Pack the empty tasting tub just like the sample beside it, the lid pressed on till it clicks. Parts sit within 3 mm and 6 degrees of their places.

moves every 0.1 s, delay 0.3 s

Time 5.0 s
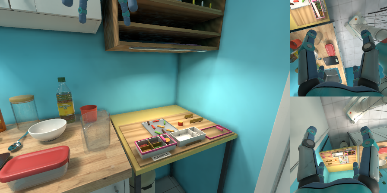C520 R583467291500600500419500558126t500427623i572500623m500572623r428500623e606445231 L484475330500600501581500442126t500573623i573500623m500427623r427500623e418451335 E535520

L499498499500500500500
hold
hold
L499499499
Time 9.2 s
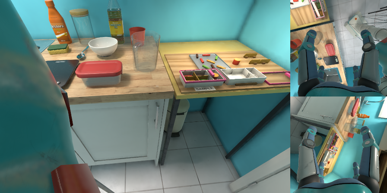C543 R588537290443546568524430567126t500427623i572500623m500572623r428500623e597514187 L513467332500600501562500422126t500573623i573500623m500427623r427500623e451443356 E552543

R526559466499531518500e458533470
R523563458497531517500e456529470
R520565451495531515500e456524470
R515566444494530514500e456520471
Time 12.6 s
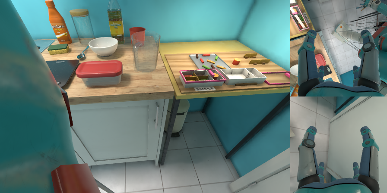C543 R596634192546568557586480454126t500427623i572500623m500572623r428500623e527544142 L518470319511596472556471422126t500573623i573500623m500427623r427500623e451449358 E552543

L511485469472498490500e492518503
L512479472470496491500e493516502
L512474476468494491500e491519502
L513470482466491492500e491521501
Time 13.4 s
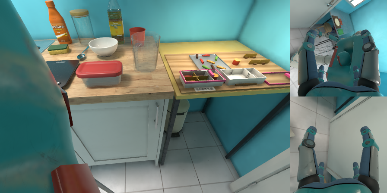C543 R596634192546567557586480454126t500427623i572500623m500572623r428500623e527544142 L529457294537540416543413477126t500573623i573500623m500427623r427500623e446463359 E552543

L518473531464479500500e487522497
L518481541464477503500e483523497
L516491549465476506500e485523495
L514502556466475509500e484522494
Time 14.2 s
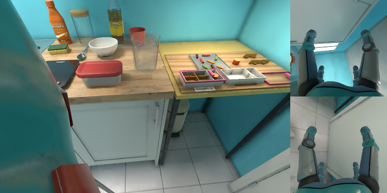C543 R596634192546567557586480454126t500427623i572500623m500572623r428500623e527544142 L544437320583465456521446582126t500573623i573500623m500427623r427500623e434481357 E552543

L489558548473477523500e481515491
L482565541475478524500e481514490
L475570532476480526500e481513489
L468571522477482527500e481511489
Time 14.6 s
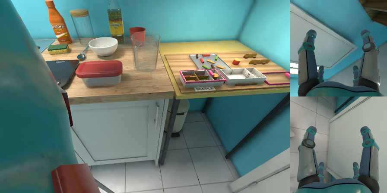C543 R596634192546567557586480454126t500427623i572500623m500572623r428500623e527544142 L545454346598479504494490599126t500573623i573500623m500427623r427500623e425488354 E552543

L462571513478484528500e481509489
L457568505480486529500e482509489
L454562497481489529500e483507489
L451557490482491528500e484506489
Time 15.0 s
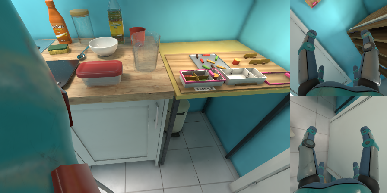C543 R596634192546567557586480454126t500427623i572500623m500572623r428500623e527544142 L535485361592523533463517591126t500573623i573500623m500427623r427500623e417494349 E552543

L450549485484493527500e484503490
L449543482485494526500e485503490
L451535481486496524500e487502490
L453529479487497523500e488502491
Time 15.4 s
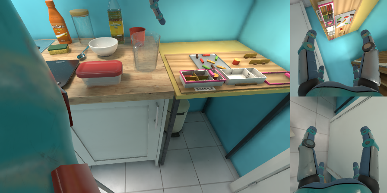C543 R596634192546567557586480454126t500427623i572500623m500572623r428500623e527544142 L515513360567566534440521577126t500573623i573500623m500427623r427500623e409497344 E552543

L456522479488498521500e489501492
L459517480489499519500e490501493
L463513481491500517500e491501493
L468508484492501514500e493500494
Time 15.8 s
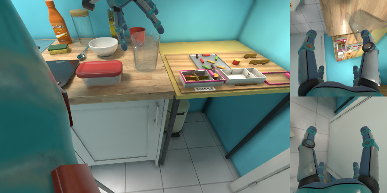C543 R596634192546567557586480454126t500427623i572500623m500572623r428500623e527544142 L493530351536591520429513569126t500573623i573500623m500427623r427500623e403498339 E552543

L474505486493501512500e494500495
L479503489495500510500e496500497
L484502491496500508500e497499498
L489501494497500505500e498500498
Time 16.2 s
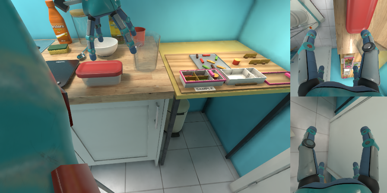C543 R596634192546567557586480454126t500427623i572500623m500572623r428500623e527544142 L476536343512599507427504568126t500573623i573500623m500427623r427500623e399498336 E552543

L494500497
L498499499499500501500
hold
hold
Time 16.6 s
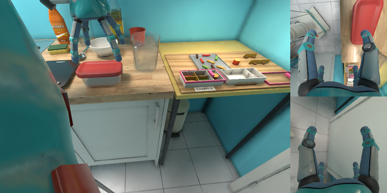C543 R596634192546568557586480454126t500427623i572500623m500572623r428500623e527544142 L468538339501600501427500568126t500573623i573500623m500427623r427500623e397498335 E552543

hold
hold
hold
hold
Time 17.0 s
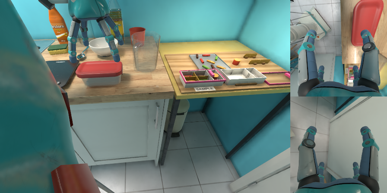C543 R596634192546567557586480454126t500427623i572500623m500572623r428500623e527544142 L468538338500600500427500568126t500573623i573500623m500427623r427500623e397498335 E552543

L500498500
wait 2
R494500495 L499498499t500498500i498500500m500502500r502500500e499496501
R486502489 L499497499t500490500i490500500m500510500r510500500e499490503
R478503482 L500496500t500488500i488500500m500512500r512500500e498488504
R474504479500500499500 L500495500t500489500i489500500m500511500r511500500e498488504
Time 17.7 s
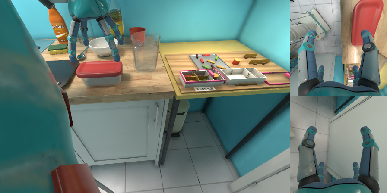C543 R596634192546567557586480454126t500427623i572500623m500572623r428500623e527544142 L468537338500600500427500568126t500573623i573500623m500427623r427500623e397498335 E552543

R472505477 L500495500t500493500i489500500m500511500r511500500e497489503
R474505479 L500495500t500494500i489500500m500511500r511500500e498488503
R480503484 L500496500t500495500i489500500m500511500r511500500e498487503
R487502490 L500497499t500495500i489500500m500511500r511500500e497490502
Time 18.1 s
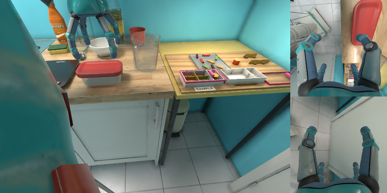C543 R586636184547567557586479454126t500427623i572500623m500572623r428500623e520543142 L468536338500600500427500568106t500560623i560500623m500440623r440500623e396493337 E552543

R493501495 Lt500494500i489500500m500511500r511500500e498495501
R498499498 Lt500492500i489500500m500511500r511500500
Lt500491500i488500500m500512500r512500500
Lt500491500i488500500m500512500r512500500
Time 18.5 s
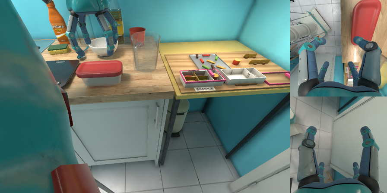C543 R578638178547567557586479454126t500427623i572500623m500572623r428500623e513542143 L468535338500600500427500568086t500553624i547500624m500453624r453500624e396489338 E552543

Lt500491500i487500500m500513500r513500500
Lt500488500i487500500m500513500r513500500
Lt500487500i494500500m500506500r506500500
Lt500487499i493500499m500507499r507500499
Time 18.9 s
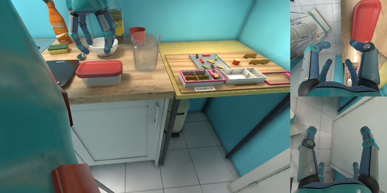C543 R578638178547567557586479454126t500427623i572500623m500572623r428500623e513542142 L468535338500600500427500568063t500543624i533500624m500467624r467500624e396488338 E552543

Li497500499m500503499r503500499
Lt500489496i480500492m500520492r520500492
Lt500497500i498500500m500502500r502500500
Lt500493498i491500496m500509496r509500496
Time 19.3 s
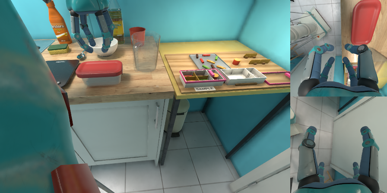C543 R578638178547567557586479454126t500427623i572500623m500572623r428500623e513542142 L468535338500600500427500568038t500528623i524500623m500476623r476500623e396488338 E552543

Lt500501502i507500503m500493503r493500503e500505499
Lt500493497i492500496m500508496r508500496e502517496
R500498500 Lt500502502i507500503m500493503r493500503e504526494
Le506530492
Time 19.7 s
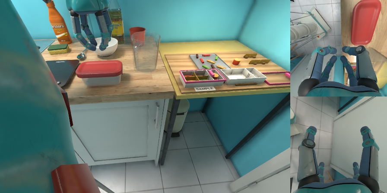C543 R578638178547567557586479454126t500427623i572500623m500572623r428500623e513542142 L468535338500600500427500568021t500520621i514500620m500486620r486500620e396488338 E552543

R500499500 Le505523494
hold
hold
hold
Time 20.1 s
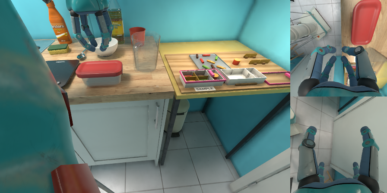C543 R578638178547567557586479454126t500427623i572500623m500572623r428500623e513542142 L468535338500600500427500568026t500521623i519500623m500481623r481500623e397498336 E552543

hold
B500500493
B500500477
B500500459
R499499499 L501499501500501500500 B500500450
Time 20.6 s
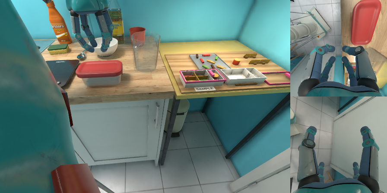C543 R578638178547567557586479454126t500427623i572500623m500572623r428500623e513542142 L468535338500600500427500568029t500522624i521500623m500479623r479500623e398500335 E552543

B500500452
B500500466
B501499484
R500499501 L498499499 B507499493
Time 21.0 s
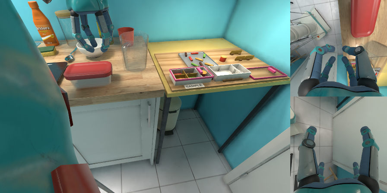C543 R578638178547567557586479454126t500427623i572500623m500572623r428500623e513542142 L468535338500600500427500568029t500522624i521500623m500479623r479500623e398500335 E552543

R501499501 B515498494
B524499492
B533499492
B541499489
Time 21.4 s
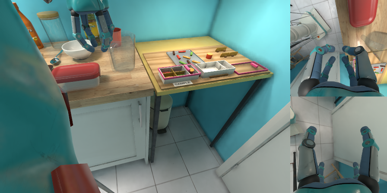C543 R579638178547567558586479454126t500427623i572500623m500572623r428500623e514542143 L468535338500600500427500569029t500522624i521500623m500479623r479500623e399500336 E552543

B548499485
B554500482
B560499479
B564499475
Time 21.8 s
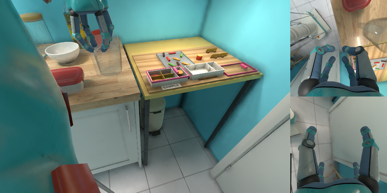C543 R579638178547567557586479454126t500427623i572500623m500572623r428500623e513542142 L468535338500600500427500569029t500522624i521500623m500479623r479500623e398500335 E552543

B568499474
R500499500 B570499474
L500499500 B572499474
B570499475
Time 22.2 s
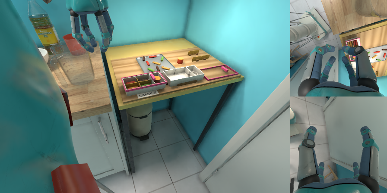C543 R578638178547567557586479454126t500427623i572500623m500572623r428500623e513542142 L468535338500600500427500569029t500522624i521500623m500479623r479500623e398500335 E552543

B570499474
B567498476
B561498478
B556498481
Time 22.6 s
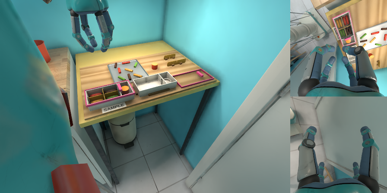C543 R578638178547567557586479454126t500427623i572500623m500572623r428500623e513542142 L468535338500600500427500569029t500522624i521500623m500479623r479500623e398500335 E552543

B550497487
B543497490
B535497495
B527497499
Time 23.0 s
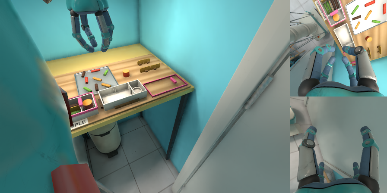C543 R578638178546567557586479454126t500427623i572500623m500572623r428500623e512542142 L468535338500600500427500569029t500522624i521500623m500479623r479500623e398500335 E551543

B519496503
B510496506
hold
hold
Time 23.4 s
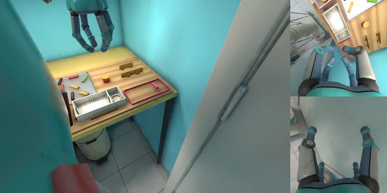C544 R578638178546568557586479454126t500427623i572500623m500572623r428500623e512542142 L468535338500600499427500569029t500522624i521500623m500479623r479500623e397500334 E551543

hold
R500499500
hold
hold
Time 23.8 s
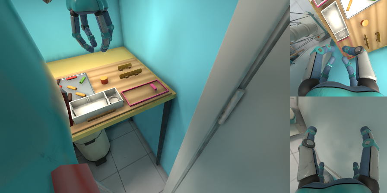C543 R578638178547567557586479454126t500427623i572500623m500572623r428500623e513542142 L468535338500600500427500569029t500522624i521500623m500479623r479500623e398500335 E551543

hold
L489507504500490504500e491489499 B500500500
L478517509499478508500e486474499
L467527515496465512500e481465498
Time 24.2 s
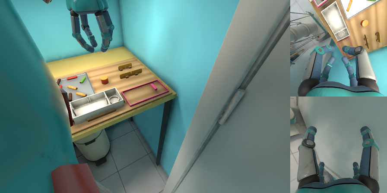C543 R578638178547567557586479454126t500427623i572500623m500572623r428500623e513542142 L468535338500600500427500569029t500522624i521500623m500479623r479500623e398500335 E551543

L458533519493456514500e485478494
L452537521491452515500
L450539522488450514500
L449539523485449511500
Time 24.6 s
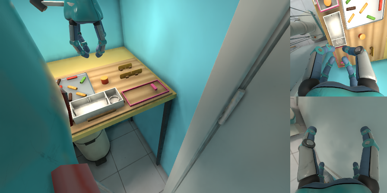C543 R578638178547567557586479454126t500427623i572500623m500572623r428500623e513542142 L459542342490599496411493544029t500522624i521500623m500479623r479500623e393491335 E552543

L449538523484450508500
L451537521484454505500
L454534519485457503500
L458531518487462501500
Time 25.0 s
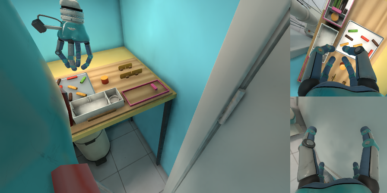C543 R578638178547567557586479454126t500427623i572500623m500572623r428500623e513542142 L438558350483593467406475477029t500522624i521500623m500479623r479500623e388493329 E552543

L461528516489469499500
L465525514492475498500
L473519510495485499500
L481513507
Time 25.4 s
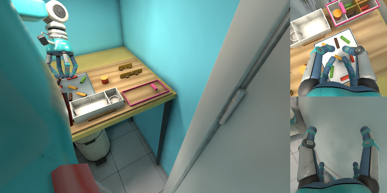C543 R578638178547567557586479454126t500427623i572500623m500572623r428500623e513542142 L419573357508582443438459433029t500522624i521500623m500479623r479500623e390502326 E552543

L489507504
L495503502501500501500
hold
hold
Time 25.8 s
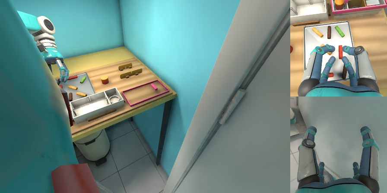C543 R578638178547567557586479454126t500427623i572500623m500572623r428500623e513542142 L408581361524576440454454424029t500522624i521500623m500479623r479500623e397508329 E552543

hold
L501500496500499500500
L501502493500497500500
L501505495
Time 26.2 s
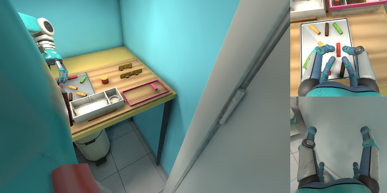C543 R578638178547567557586479454126t500427623i572500623m500572623r428500623e513542142 L407583362523577440454454424029t500522624i521500623m500479623r479500623e398508330 E552543

L500506498
L501507500
L500507500
L500504500
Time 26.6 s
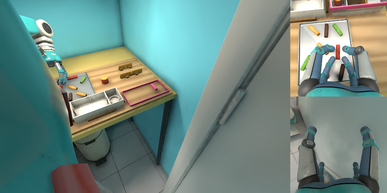C543 R578638178547567557586479454126t500427623i572500623m500572623r428500623e513542142 L407584360525577441456454423029t500522624i521500623m500479623r479500623e397509328 E552543

L500502500
hold
hold
Lt500495500i496500500m500503501r503500501
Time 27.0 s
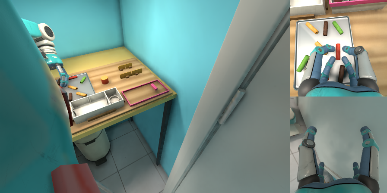C543 R578638178547567557586479454126t500427623i572500623m500572623r428500623e513542142 L407587360525577441456454423029t500522624i521500623m500479623r479500623e399510329 E552543

Lt500494500i495500500m500504501r504500501
Lt500494500i495500500m500504501
Lt500498499i498500499m500502499r502500499
L500500499t500496497i494500496m500507496r506500496
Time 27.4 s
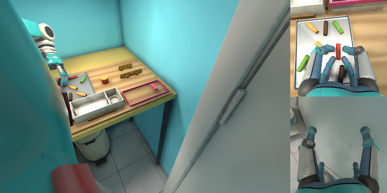C543 R578638178547567557586479454126t500427623i572500623m500572623r428500623e513542142 L407587360525577441456454423027t500521624i521500623m500480623r481500623e399510329 E552543

Lt500499500i498500500m500503500r503500500
Lm500503500
hold
Lr503500500
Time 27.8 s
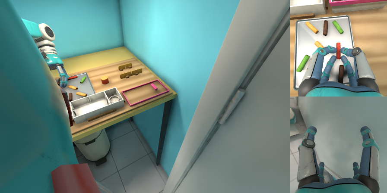C543 R578638178547567557586479454126t500427623i572500623m500572623r428500623e513542142 L407587360525577441456454423018t500515622i516500622m500483623r483500623e399510329 E552543

Lm500503499
Lm500504499r503500499
L500498500
L500493500
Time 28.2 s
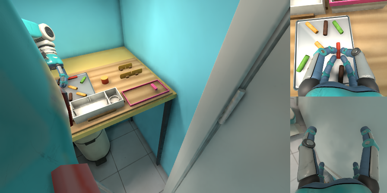C543 R578638178547567557586479454126t500427623i572500623m500572623r428500623e513542142 L407587360525577441456454423017t500515623i515500623m500484624r484500624e399510329 E552543

L501487499502499500500
L505483495507494500500m500505498r503500498
L508481492512489500500r504500498
L510480489516484502500
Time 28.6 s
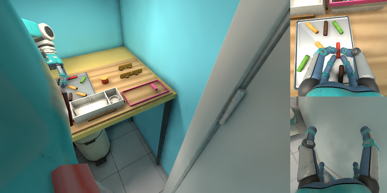C543 R578638178547567557586479454126t500427623i572500623m500572623r428500623e513542142 L407586360525577441456454423017t500515623i515500623m500484624r484500624e398510329 E552543

L514481486518480503500r504500498
L517482484520478504500m500505497
L519484482521474507500
L522485479521469509500m500505497r505500498e480492445
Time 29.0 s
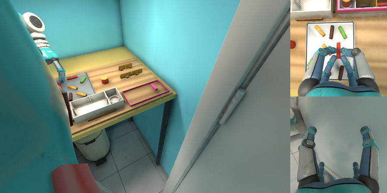C543 R578638178547567557586479454126t500427623i572500623m500572623r428500623e513542142 L410579358531586458469467411017t500515623i515500623m500484624r484500624e383503316 E552543

L525487477519467510500e490503450
L526491477516466510500m500505498e502518459
L527495479513465510500e513534467
L526498481510465511500e524547477
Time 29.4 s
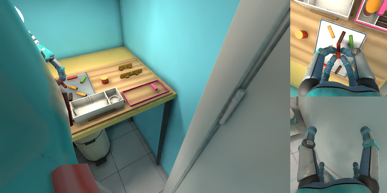C543 R578638178547567557586479454126t500427623i572500623m500572623r428500623e513542142 L418573351528596499508497400016t500515623i515500623m500485623r484500623e371497292 E552543

L526502481508464511500e533553485
L525506481505464509500r506500497
L524509483503469506500
L522513484502476504500m500506498
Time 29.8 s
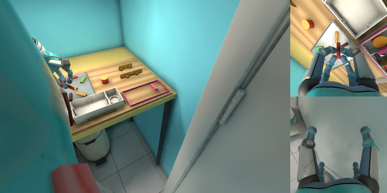C543 R578638178547567557586479454126t500427623i572500623m500572623r428500623e513542142 L428571343505596528553521418016t500515623i515500623m500485623r484500623e375510278 E552543

L516514487501485502500
L511513491500493501500
L506510495
L503507497
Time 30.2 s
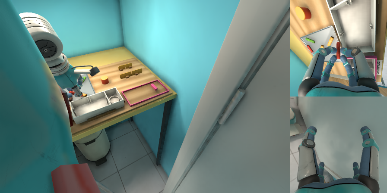C543 R578638178547567557586479454126t500427623i572500623m500572623r428500623e513542142 L438575335482593530581532451016t500515623i515500623m500485623r485500623e392529274 E552543

Lr506500498
hold
hold
L500499501
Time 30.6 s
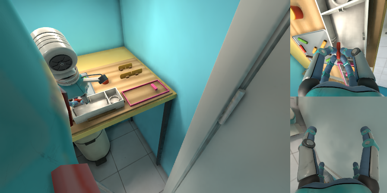C543 R578638178547567557586479454126t500427623i572500623m500572623r428500623e513542142 L442579333479593529584533456016t500515623i515500623m500485623r485500623e396533273 E552543

L500501503
L501503505501500501500
hold
L501501501
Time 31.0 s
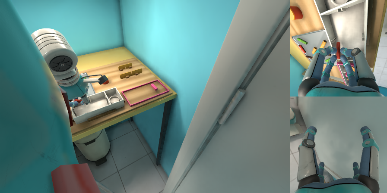C543 R578638178547567557586479454126t500427623i572500623m500572623r428500623e513542142 L442580333479593529584533456016t500515623i515500623m500485623r485500623e396533273 E552543

L500502500
L500504500m500507497
L500503500e498499501
Lt500504500i504500500m500502498r502500498
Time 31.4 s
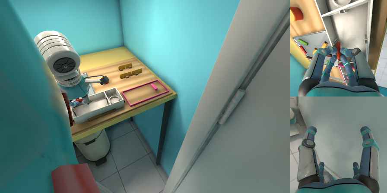C543 R578638178547567557586479454126t500427623i572500623m500572623r428500623e513542142 L442581334478593530583534456016t500515623i515500623m500485623r485500623e397533273 E552543

L500500500t500507500i506500500m500499498r498500498
Li506500500m500497498r497500498
Lm500497498r497500498
Lm500497499r497500499
